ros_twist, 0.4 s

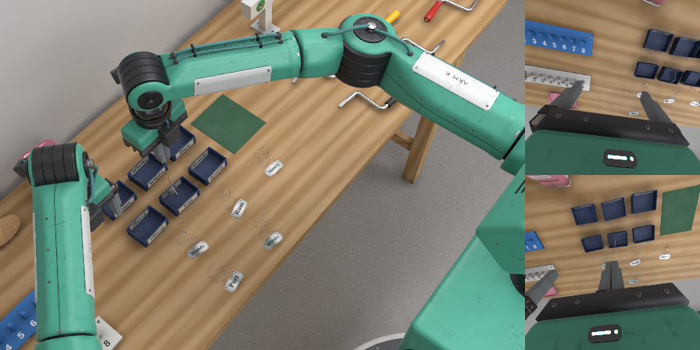R 685 79 1020, 0 -1 -100, 0 -100 1, 0. L 679 268 1003, 0 0 -100, 0 -100 0, 110. Camera 116 483 2043, 33 -40 -85, -78 -63 0

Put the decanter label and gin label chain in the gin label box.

right_twist: {linear: {x: -0.001, y: -0.047, z: -0.032}, angular: {x: 0.00, y: 0.00, z: 0.00}}
right_gripper: {position: 0.003}
left_twist: {linear: {x: 0.000, y: 0.000, z: 0.000}, angular: {x: 0.00, y: 0.00, z: 0.00}}
left_gripper: {position: 0.110}
